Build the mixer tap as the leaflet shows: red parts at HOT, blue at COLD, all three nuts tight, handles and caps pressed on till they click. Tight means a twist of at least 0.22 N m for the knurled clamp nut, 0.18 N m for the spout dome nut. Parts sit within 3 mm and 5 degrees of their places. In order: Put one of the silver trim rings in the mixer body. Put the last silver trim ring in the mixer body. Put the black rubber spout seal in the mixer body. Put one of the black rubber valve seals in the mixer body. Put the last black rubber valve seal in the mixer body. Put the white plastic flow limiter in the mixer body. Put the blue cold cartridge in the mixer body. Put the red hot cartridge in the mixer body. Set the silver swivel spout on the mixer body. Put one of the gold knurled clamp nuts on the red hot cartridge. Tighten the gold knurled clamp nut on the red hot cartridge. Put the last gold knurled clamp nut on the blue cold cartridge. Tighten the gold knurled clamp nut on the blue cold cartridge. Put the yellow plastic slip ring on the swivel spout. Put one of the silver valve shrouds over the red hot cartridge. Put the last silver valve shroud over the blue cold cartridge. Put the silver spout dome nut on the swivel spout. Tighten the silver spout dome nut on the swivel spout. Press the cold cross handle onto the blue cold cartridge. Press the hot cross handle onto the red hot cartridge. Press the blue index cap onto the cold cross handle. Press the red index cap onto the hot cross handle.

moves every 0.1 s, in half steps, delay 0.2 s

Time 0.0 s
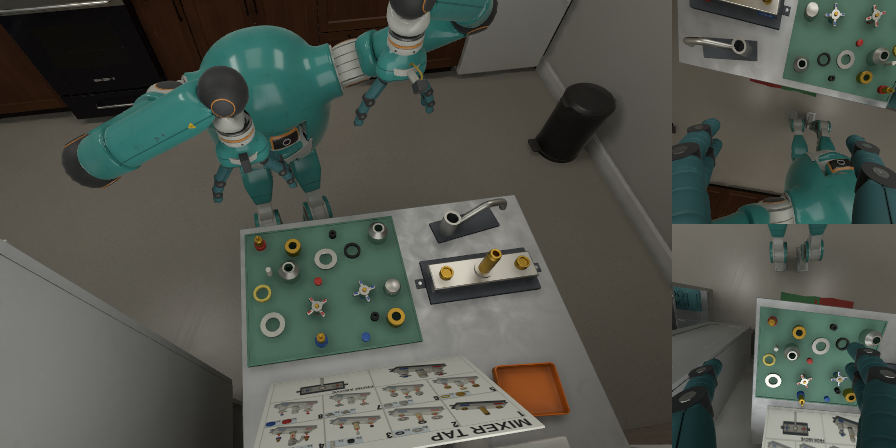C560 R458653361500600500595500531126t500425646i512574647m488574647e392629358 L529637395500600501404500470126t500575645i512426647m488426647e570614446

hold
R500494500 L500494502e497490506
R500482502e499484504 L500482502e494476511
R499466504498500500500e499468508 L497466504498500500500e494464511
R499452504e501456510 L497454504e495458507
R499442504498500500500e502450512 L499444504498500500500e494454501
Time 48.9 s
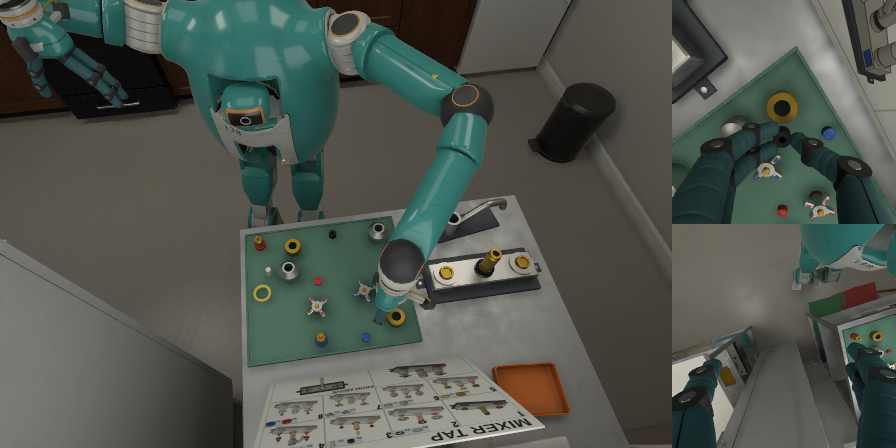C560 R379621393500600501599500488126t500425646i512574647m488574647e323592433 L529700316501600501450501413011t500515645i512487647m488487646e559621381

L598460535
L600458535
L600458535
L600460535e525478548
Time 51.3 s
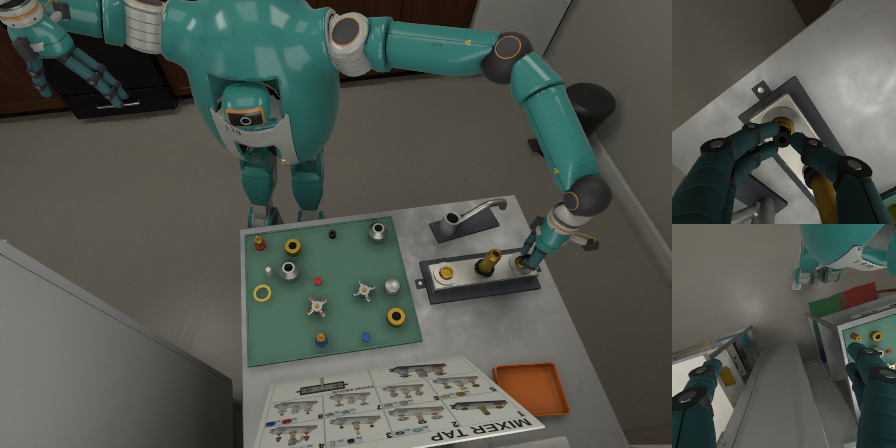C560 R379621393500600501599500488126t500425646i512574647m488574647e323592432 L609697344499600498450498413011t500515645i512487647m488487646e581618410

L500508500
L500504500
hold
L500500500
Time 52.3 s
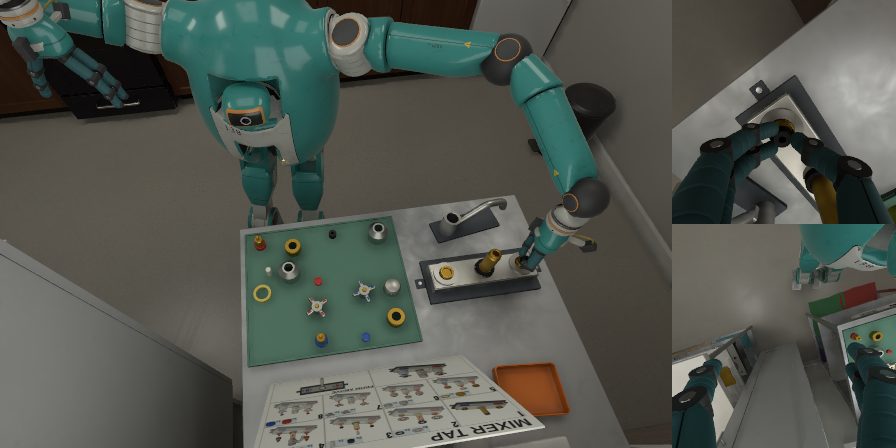C560 R379621393500600501599500488126t500425646i512574647m488574647e323592432 L609699344498600498450497414012t500515646i512486647m488486647e581619410

Lt500504500i500496500m500496500
hold
Li500498500m500498500
hold
Lm500499500
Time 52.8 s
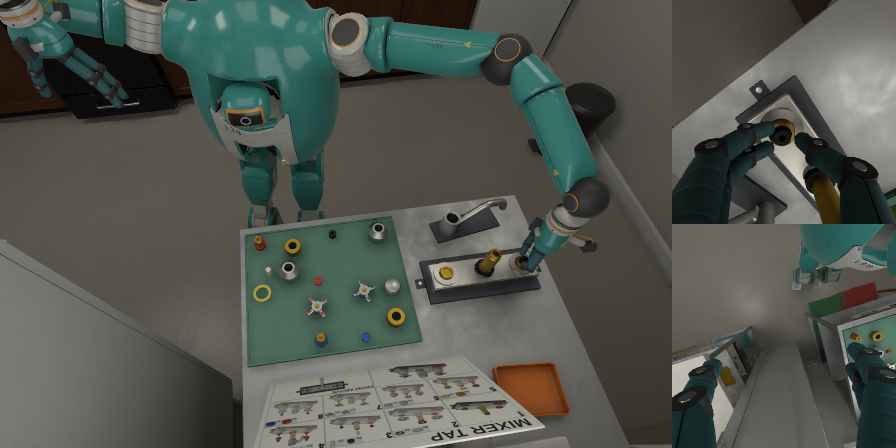C560 R379621393500600501599500488126t500425646i512574647m488574647e323592432 L609699344498600498450497414022t500520646i512481647m488481647e581619410

L496488501500498500500
L488464502
L471442506500494500500
L448428511500488500500
L427428514502486500500
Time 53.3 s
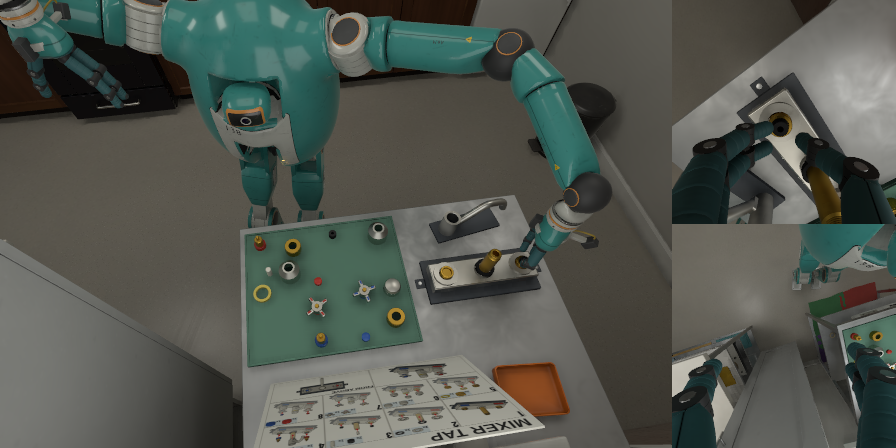C560 R379621393500600501599500488126t500425646i512574647m488574647e323592432 L607694344498600498451497413023t500521646i512481647m488481647e581617412

L416438518502484500500
L406462519502484500500
L398494521502484500500
L394516523502482500500
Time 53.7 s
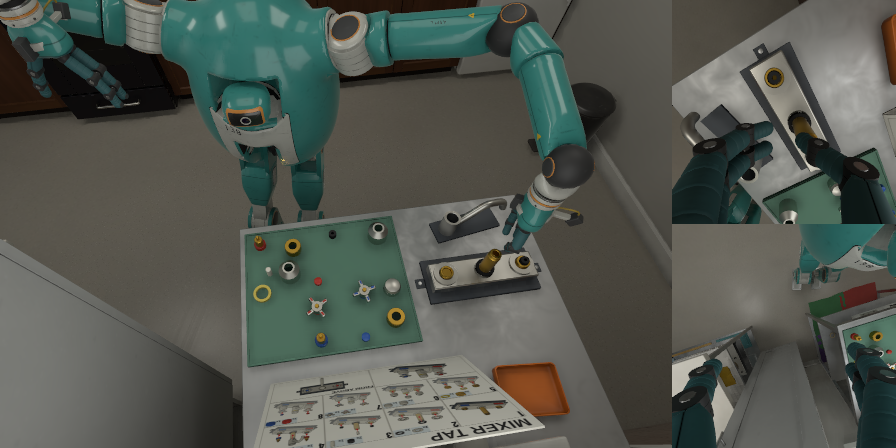C560 R379621393500600501599500488126t500425646i512574647m488574647e323592432 L591680347499600497461497408023t500521646i512481647m488481647e582611421

L394524523502482502500
L394526521504482503500
L394528521504484503500
L394528521502484500500
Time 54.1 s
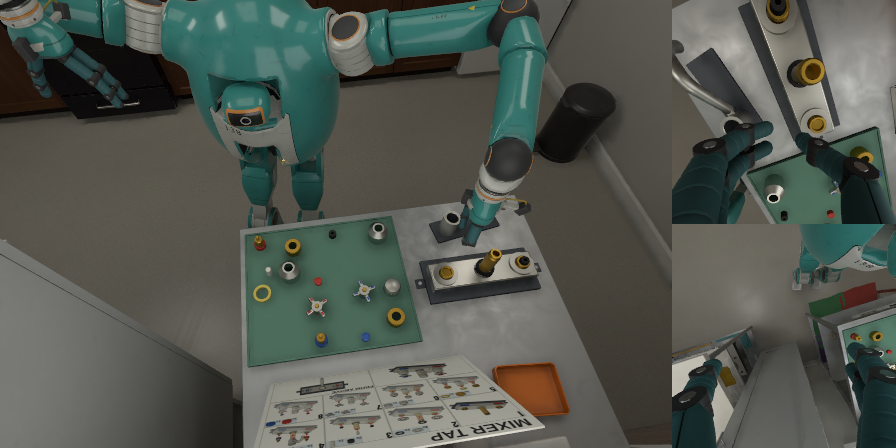C560 R379621393500600501599500488126t500425646i512574647m488574647e323592432 L569683352500600498473498404023t500521646i512481647m488481647e583609425

L396528521502482500500
L396526521502482502500e490502460
L396526521502484502500e487502452
L396524521502484500500e482508445
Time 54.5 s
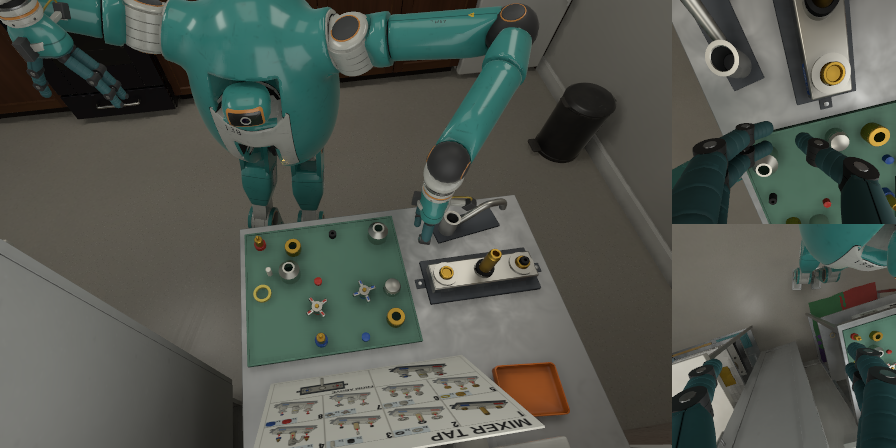C560 R379621393500600501599500488126t500425646i512574647m488574647e323592432 L546689356501600499485499401023t500521646i512481647m488481647e582610420

L398534523504482501500e474516431
L398522517502482500500
L398526521502482500500
L401534524502484500500
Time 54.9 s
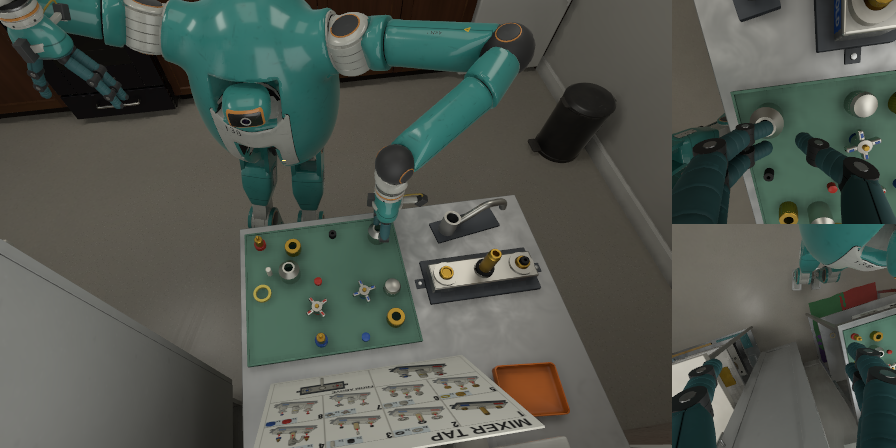C560 R379621393500600501599500488126t500425646i512574647m488574647e323592432 L524695360501600500498500400023t500521646i512481647m488481647e578612408

L404534518502484500500
L421532515502486500500
L446530512502490500500
L469524508
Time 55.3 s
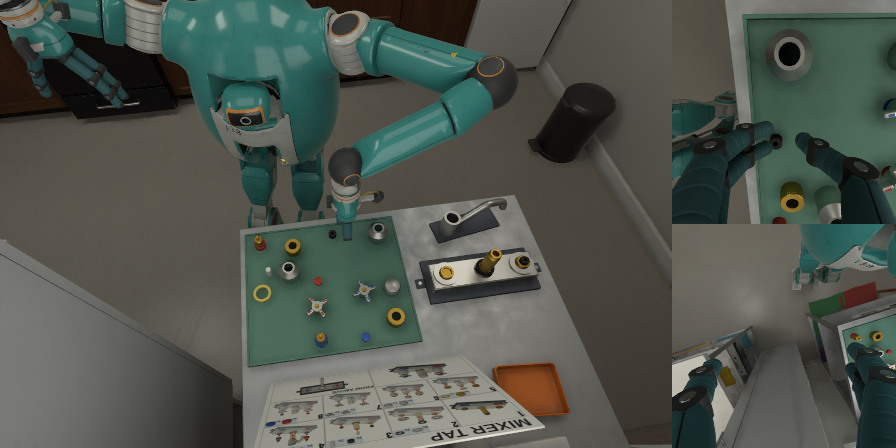C560 R379621393500600501599500488126t500425646i512574647m488574647e323592432 L502702364501600501510501400023t500521646i512481647m488481647e568617391

hold
hold
hold
hold
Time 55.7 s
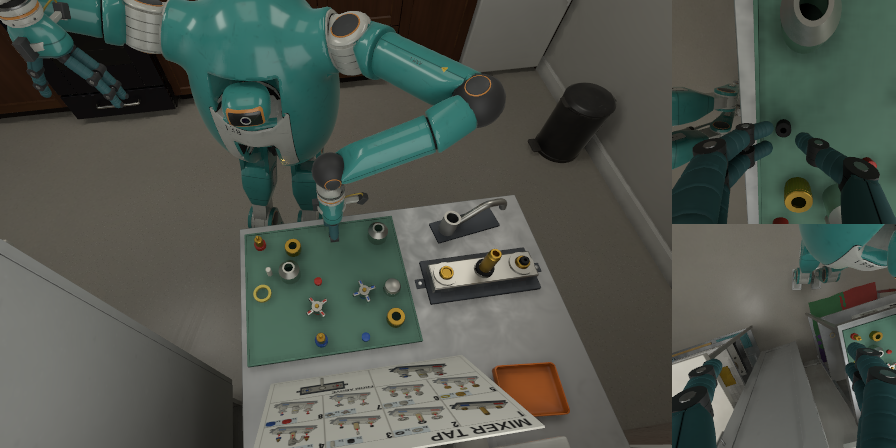C560 R379621393500600501599500488126t500425646i512574647m488574647e323592432 L496706366501600502513501401023t500521646i512481647m488481647e563621385

L500516500498498500500
L498530500496498501500e495510493
L500530500
L500518498498500500500
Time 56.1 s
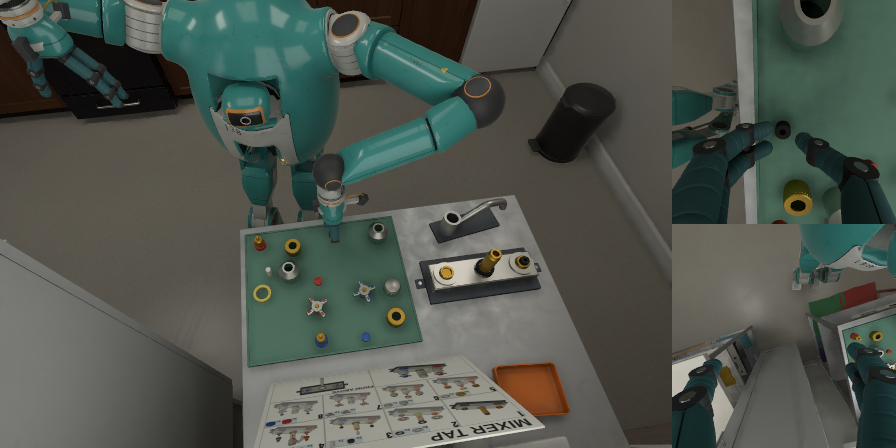C560 R379621393500600501599500488126t500425646i512574647m488574647e323592433 L496708366501600501514501401023t500521646i512481647m488481647e563621385

L500508500
L500504500
hold
hold
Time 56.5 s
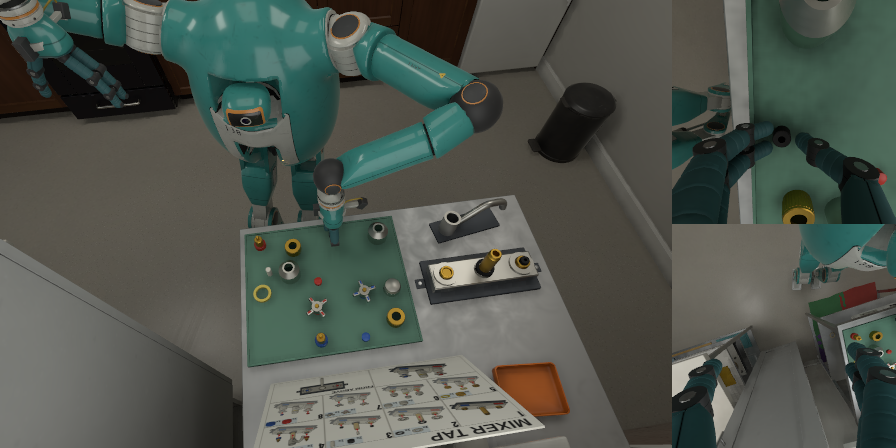C560 R379621393500600501599500488126t500425646i512574647m488574647e323592432 L496712365501600499514499401023t500521646i512481647m488481647e562623383

Lt500495500i500505500m500504500
Lt500494500m500505500
Li500505500m500505500
Lt500494500i500506500m500505500
Lt500499500i500501500m500505500
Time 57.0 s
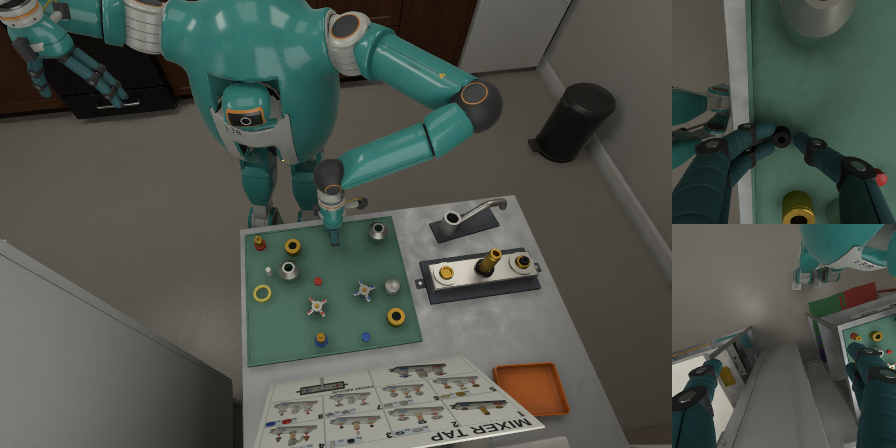C560 R379621393500600501599500488126t500425646i512574647m488574647e323592432 L496712365501600499514499401017t500517646i512484647m488483647e562623383

Lm500505500
Lt500496498i500504498m500502499
Lt500493497i500505498m500502498
L500498500t500494498
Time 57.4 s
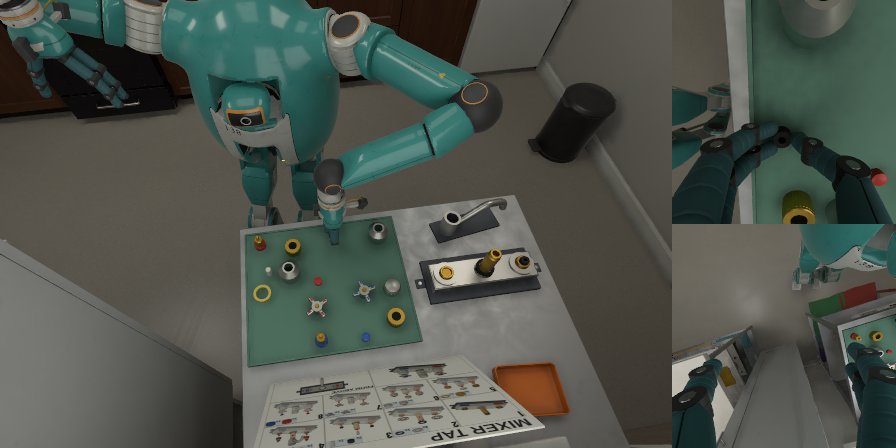C560 R379621393500600501599500488126t500425646i512574647m488574647e323592432 L496712365501600499514499401012t500516646i512485647m488487647e562623383

L500492500m500503499
L502484498
L515474492
L534468487
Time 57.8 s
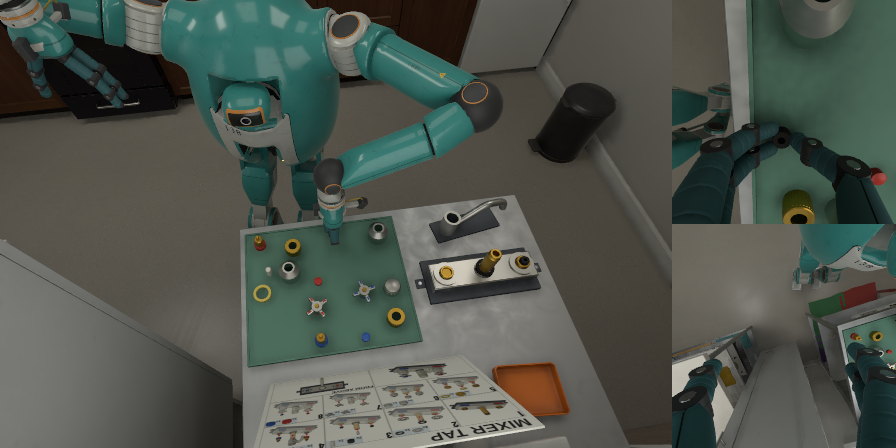C560 R379621393500600501599500488126t500425646i512574647m488574647e323592432 L496711365501600499514499401011t500514646i512486647m488486646e562623384

L558464476
L576462467
L584466462
L589468458498500500500
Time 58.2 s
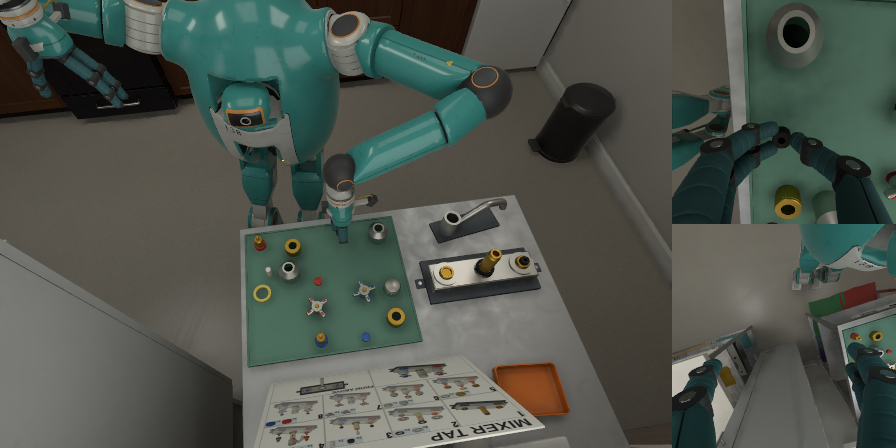C560 R379621393500600501599500488126t500425646i512574647m488574647e323592432 L504704362501600499514499401011t500514646i512486647m488486647e568619390

L591476459
L595482459
L595488457
L595490457e510488526
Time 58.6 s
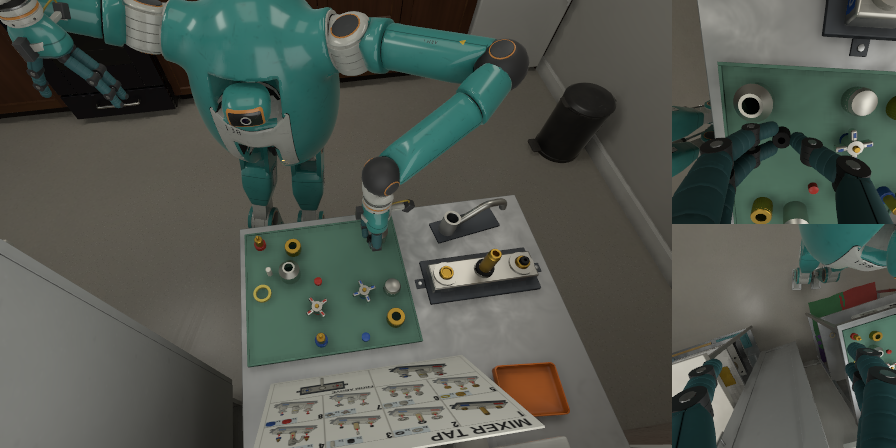C560 R379621393500600501599500488126t500425646i512574647m488574647e323592432 L520698355500600499514499401011t500514646i512486647m488486647e575615402

L595492457498500500500
L595492455
L593496459
L584498464
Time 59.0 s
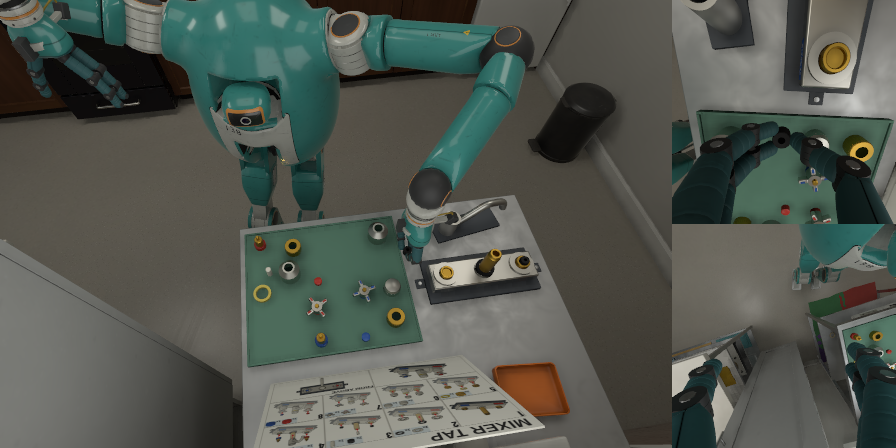C560 R379621393500600501599500488126t500425646i512574647m488574647e323592433 L543695345500600499514499401011t500514646i512486647m488486647e578613408

L565504471
L543512480
L520508489
L507504497
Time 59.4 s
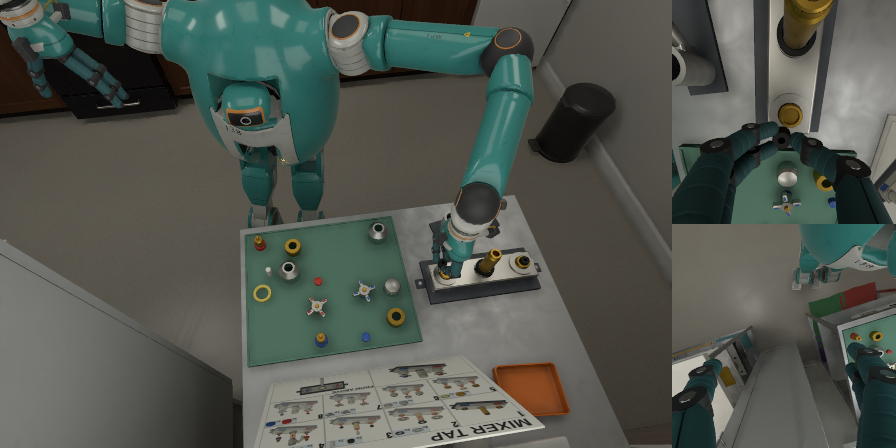C560 R379621393500600501599500488126t500425646i512574647m488574647e323592432 L560694338500600500514500401011t500514646i512486647m488486647e578614407

Li500504499m500504498
L500500502
hold
hold
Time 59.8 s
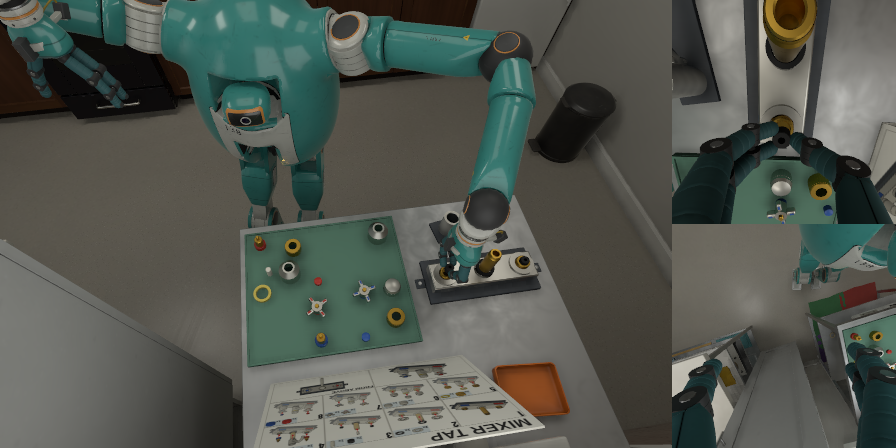C560 R379621393500600501599500488126t500425646i512574647m488574647e323592433 L564696336500600499514499401011t500514646i512486647m488486647e578615407

hold
L500504500
L500508498502500498500
L500510498
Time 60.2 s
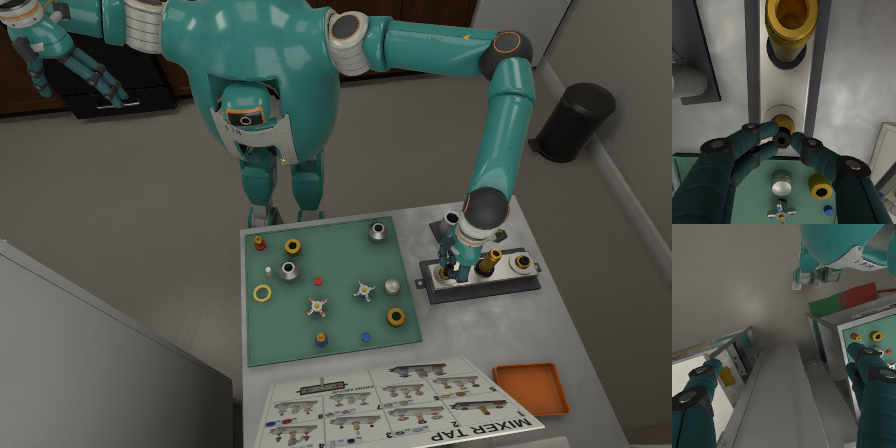C560 R379621393500600501599500488126t500425646i512574647m488574647e323592433 L564696336500600499514499401011t500514646i512486647m488487646e578615407

L500508498504500499500
L500508500
L500510500
L502510500
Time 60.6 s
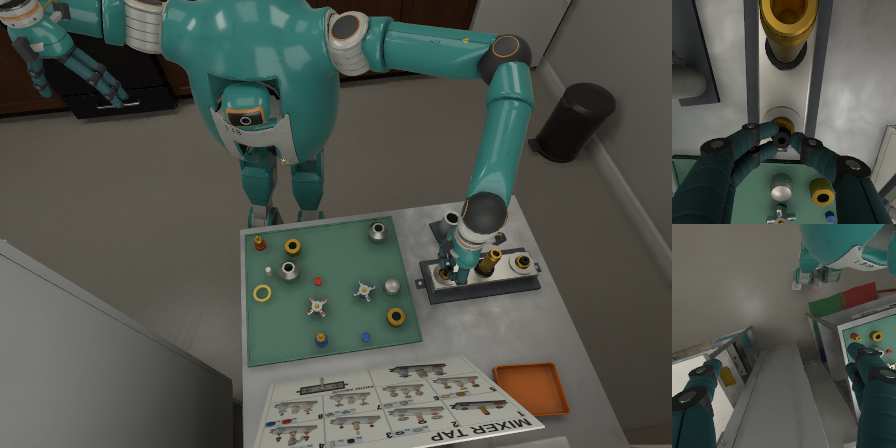C560 R379621393500600501599500488126t500425646i512574647m488574647e323592432 L564698336501600502514501401011t500514646i512486647m488487646e577616405

L500508500
L500504500
hold
hold
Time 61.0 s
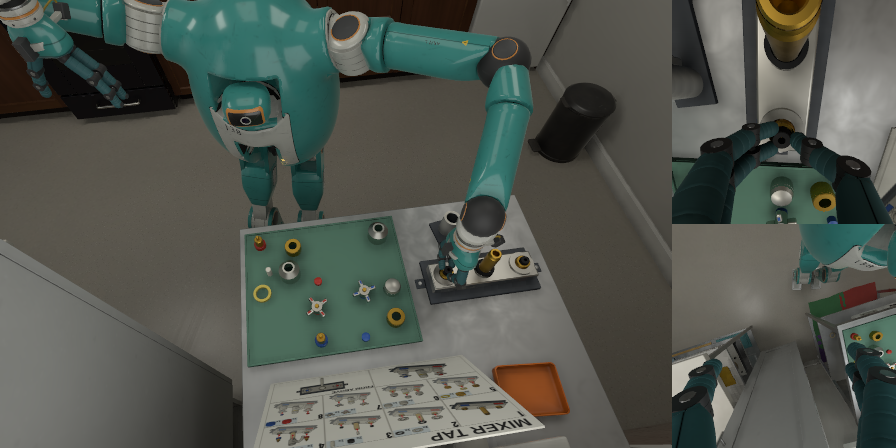C560 R379621393500600501599500488126t500425646i512574647m488574647e323592432 L564700336501600502514502401011t500514646i512486647m488487646e577617405

L500500500502500502500
L500500498507500507500
L500502498507500509500
L498506498
hold
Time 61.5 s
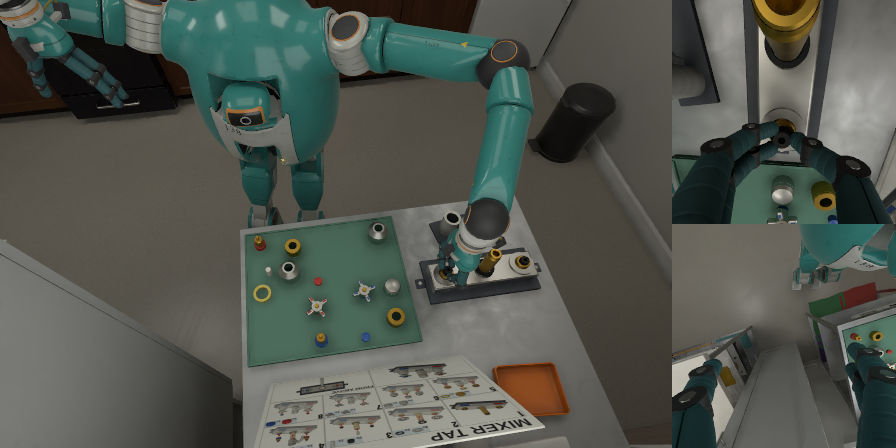C560 R379621393500600501599500488126t500425646i512574647m488574647e323592432 L564700336498600505514505401011t500514646i512486647m488487646e577617404

L500506500t500494498
L500506500m500504499
Lt500493497i500504499
hold
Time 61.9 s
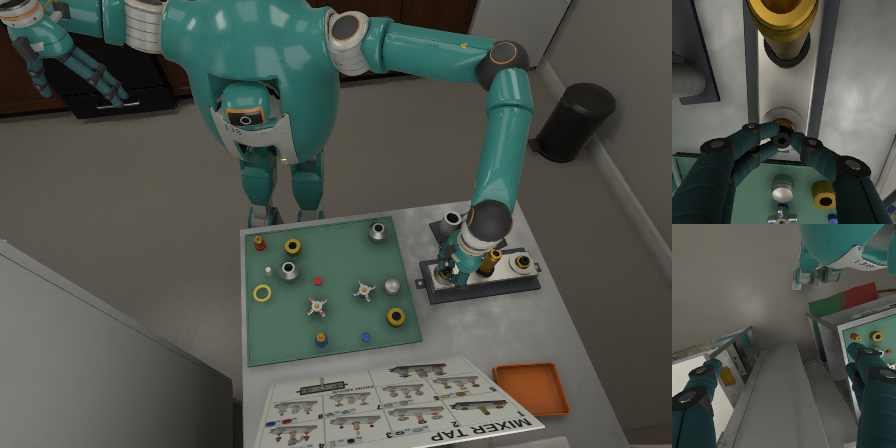C560 R379621393500600501599500488126t500425646i512574647m488574647e323592433 L564700336497600505514506401010t500514646i512487646m488487646e577618403

L500504500500500502500m500505498
L498504500499500506500t500494498
L498506502499500508500
L498510502499500506500
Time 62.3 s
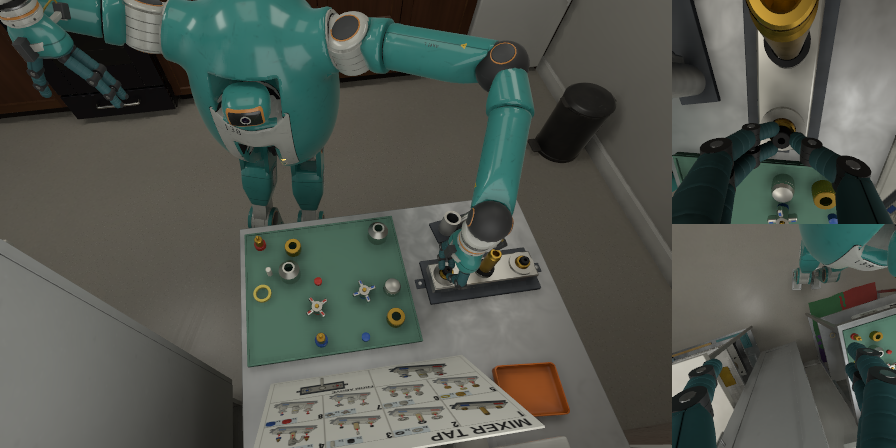C560 R379621393500600501599500488126t500425646i512574647m488574647e323592432 L564700336496600505514506401010t500514645i512487646m488487646e577618403

L498512500
hold
hold
hold
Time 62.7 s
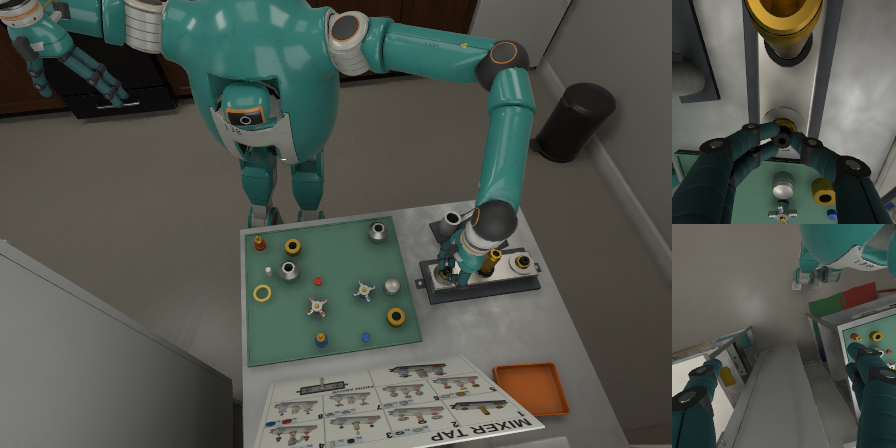C560 R379621393500600501599500488126t500425646i512574647m488574647e323592433 L564700336493600505514506401010t500514646i512487645m488487646e577618404

L496510501497500506500
L496510501494500511500i500502501
L496514499
L494518499
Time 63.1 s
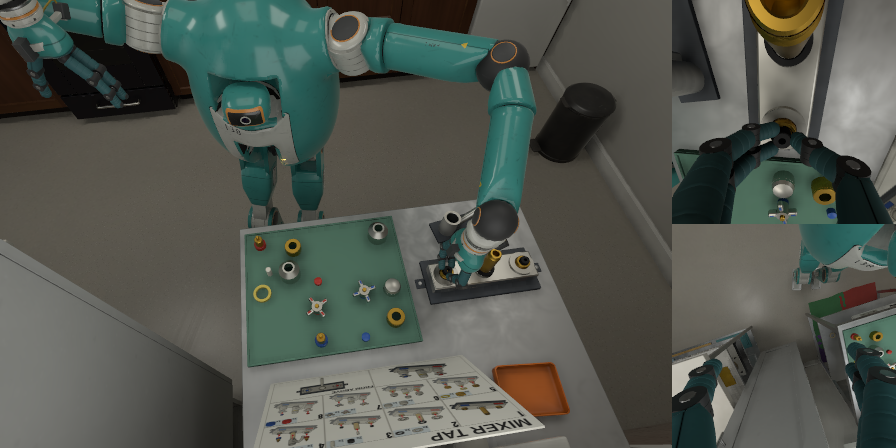C560 R379621393500600501599500488126t500425646i512574647m488574647e323592432 L564700336491599504514505401010t500514646i512488645m488487646e577618404

hold
Li500504500m500504499
hold
hold
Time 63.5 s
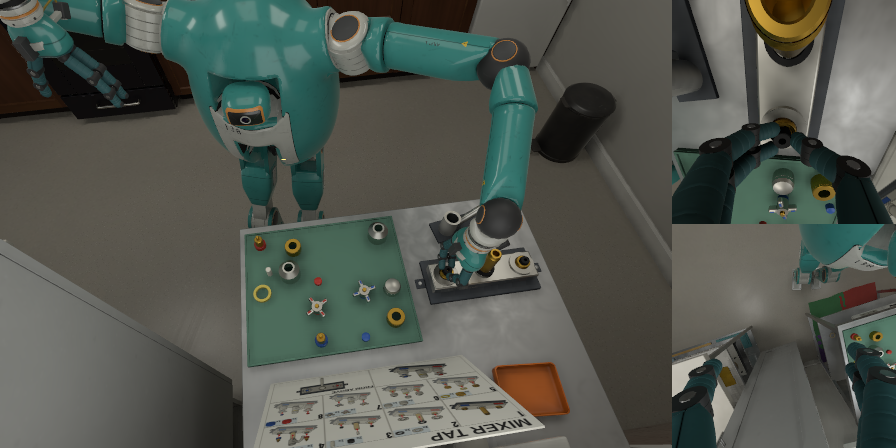C560 R379621393500600501599500488126t500425646i512574647m488574647e323592432 L564700337489599503514505401010t500514646i512488645m488487646e578618405

L494512499
L496508499
L498504500
L498500500
L498500500
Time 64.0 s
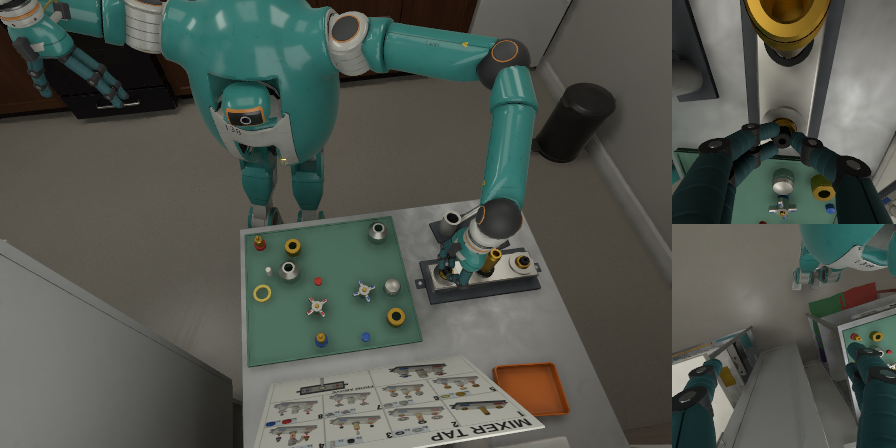C560 R379621393500600501599500488126t500425646i512574647m488574647e323592432 L564700336489599503514505401010t500514646i512488645m488487646e578618405

hold
L498502500500500502500
hold
hold
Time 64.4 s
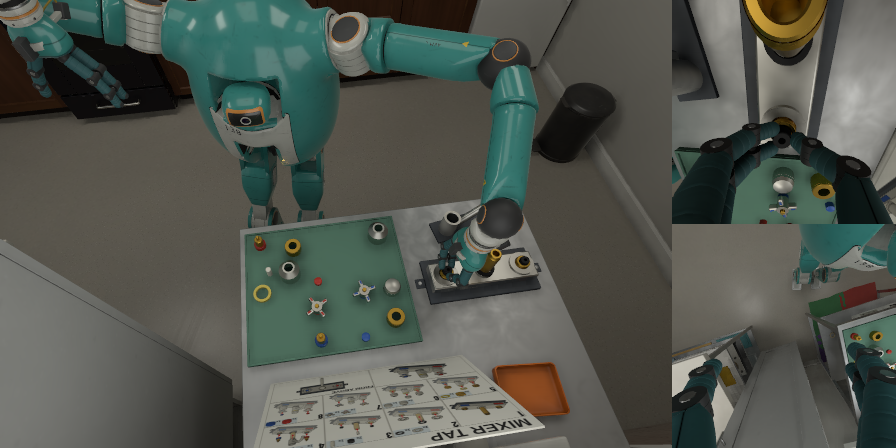C560 R379621393500600501599500488126t500425646i512574647m488574647e323592433 L564700336488599503514505401010t500514646i512487646m488487647e578618405

L500502500
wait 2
Lt500497499i500503499m500502499
Lt500501500i500501500m500501500
Lt500502500i500498500m500498500
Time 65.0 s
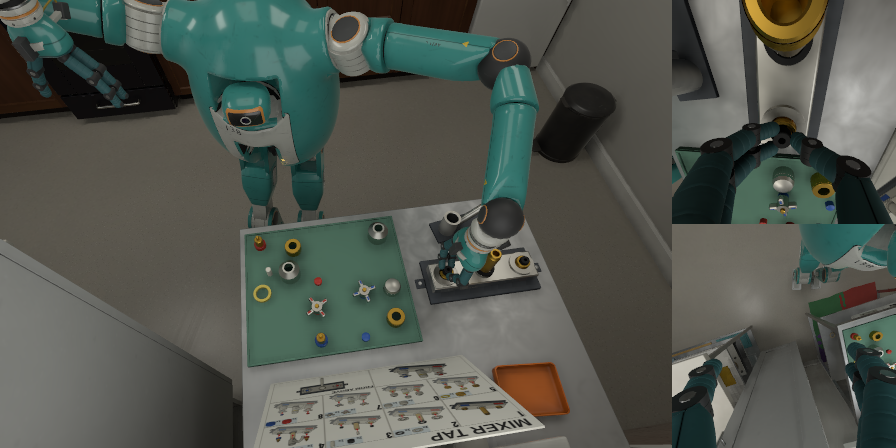C560 R379621393500600501599500488126t500425646i512574647m488574647e323592433 L564700336487599503513505401010t500514646i512487646m488487647e578618405

Lt500503500i500497500m500497500
Lt500503500i500495500m500495500
L500502498t500503500
Li500496500
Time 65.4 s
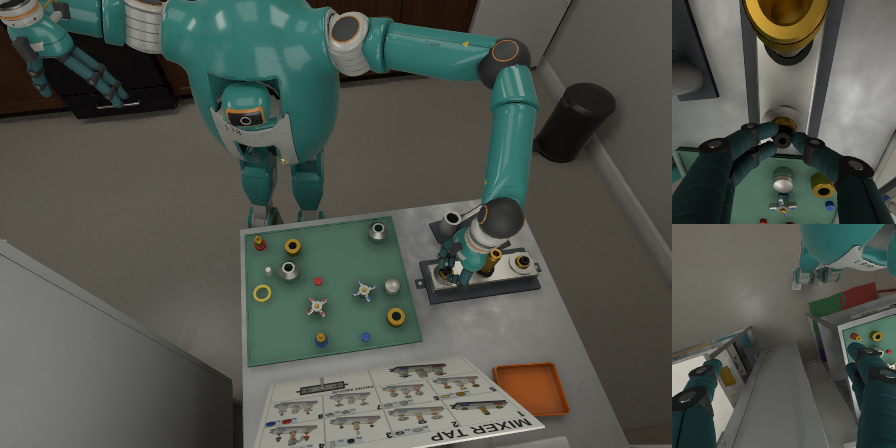C560 R379621393500600501599500488126t500425646i512574647m488574647e323592433 L564700336487599503514505401015t500517646i512486646m488485647e578618405

Li500498500
hold
L500498500
hold
hold
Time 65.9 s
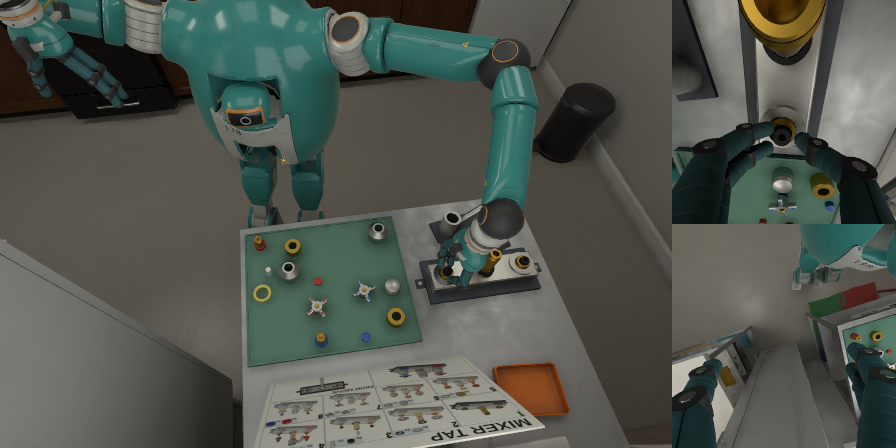C560 R379621393500600501599500488126t500425646i512574647m488574647e323592433 L564700336487599503513505401021t500520646i512482646m488482647e578618405

hold
L506502501497500508500
L508502501496500514500
L508502501
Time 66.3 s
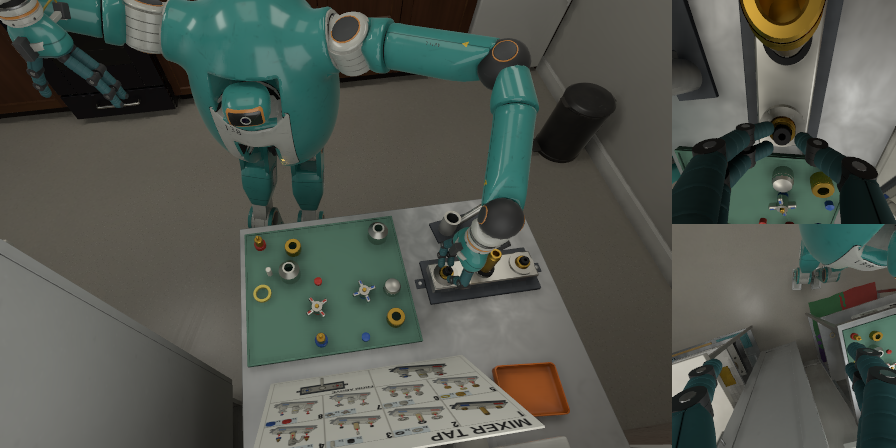C560 R379621393500600501599500488126t500425646i512574647m488574647e323592433 L564700336487599503514505401021t500520646i512482646m488482647e578618405

L502502500499500504500
hold
hold
Lt500494500i500503501m500504500
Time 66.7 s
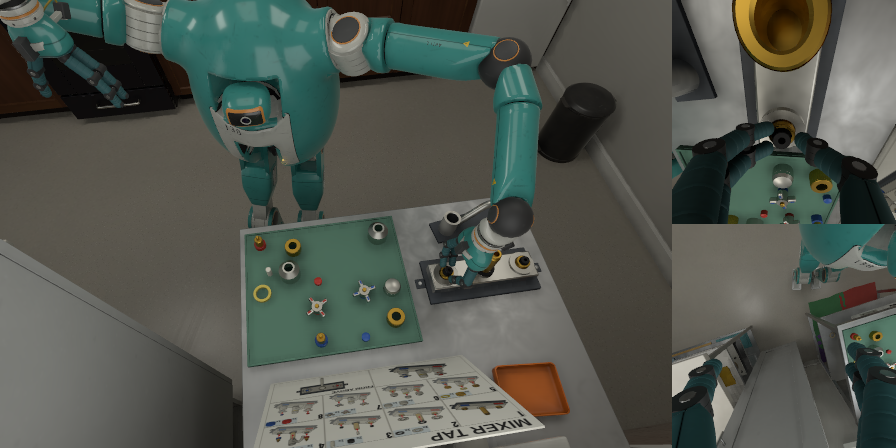C560 R379621393500600501599500488126t500425646i512574647m488574647e323592433 L565700336481598501513504401021t500520646i512482646m488482647e579618407

Li500504501m500505500
Lt500494499i500504500m500505500
Lt500494500i500506500m500505500
Lt500497499i500503499m500502499
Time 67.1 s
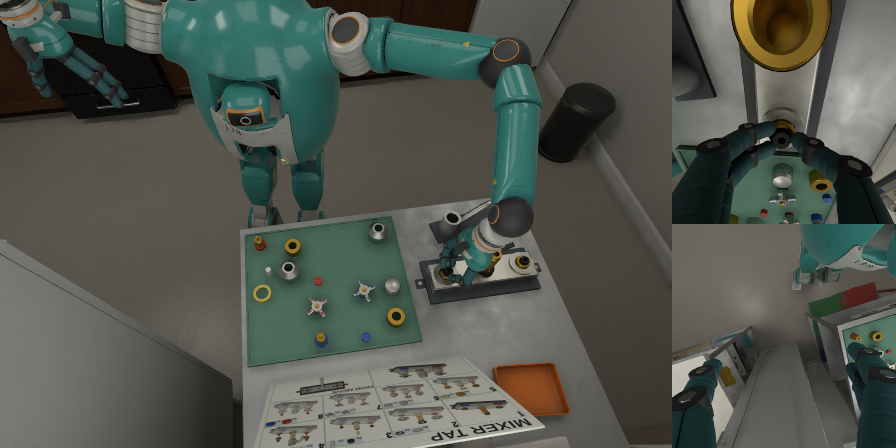C560 R379621393500600501599500488126t500425646i512574647m488574647e323592433 L565700336481598501513504401014t500515646i512484647m488484647e579618407

L500500500t500494498i500505498m500505498
hold
Lt500493498i500507498m500507498
Lt500494498i500507498
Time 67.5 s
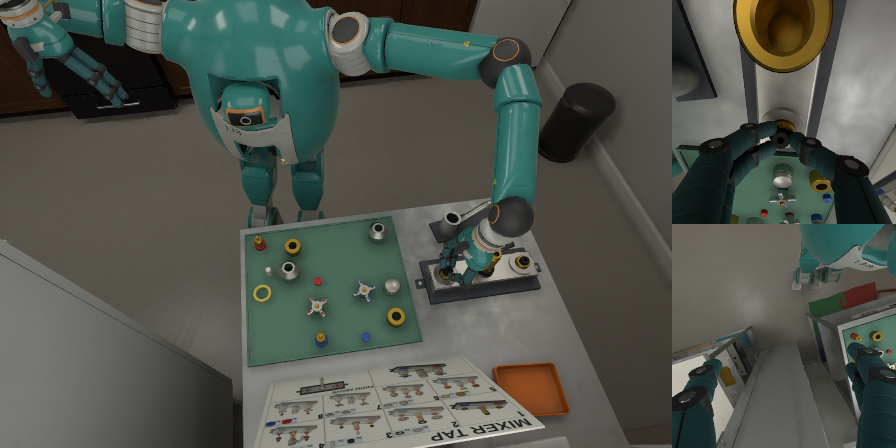C560 R379621393500600501599500488126t500425646i512574647m488574647e323592433 L565700336481598501513504401011t500513646i512484647m488485647e579618407

L500496500
L500494500500500498500
L496492499500500486500
L494492501500500472500
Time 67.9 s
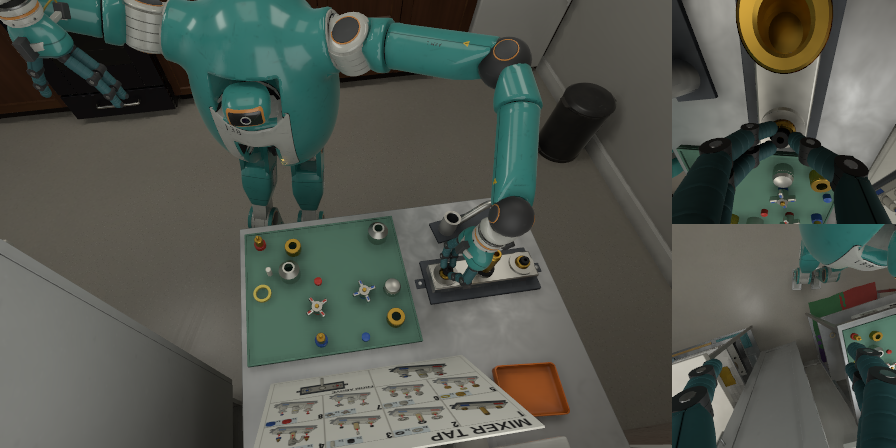C560 R379621393500600501599500488126t500425646i512574647m488574647e323592432 L565699336481598501513504401010t500513646i512486647m488485647e579618407

L492494501501500468500
L490494501500500470500
L494498501501500480500
hold
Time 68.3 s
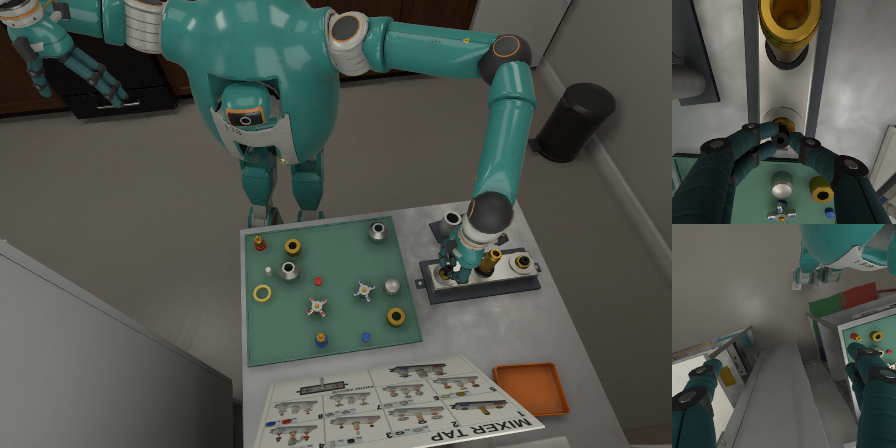C560 R379621393500600501599500488126t500425646i512574647m488574647e323592433 L564698336500600501514501401010t500513646i512486647m488485647e578616406

hold
Li500504498m500507497
hold
L501504496504500503500
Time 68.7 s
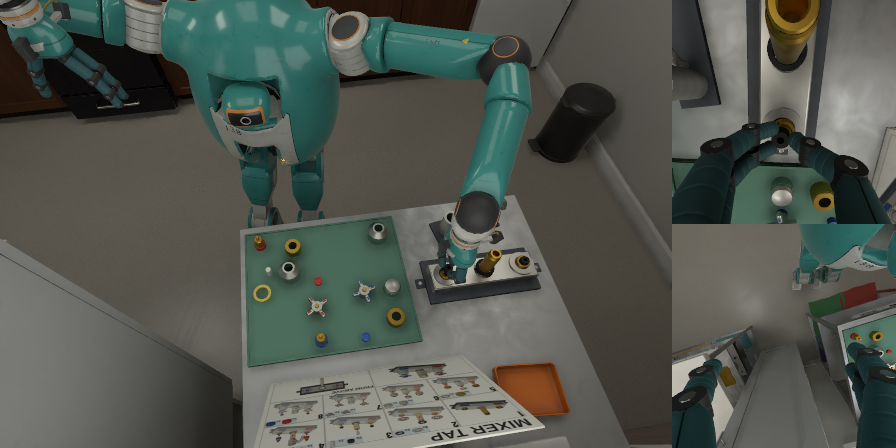C560 R379621393500600501599500488126t500425646i512574647m488574647e323592432 L564698337506600501514500401010t500513646i512486647m488485647e577616405

L503508494510500503500e489500480
L503510494
L501508496
L500506500
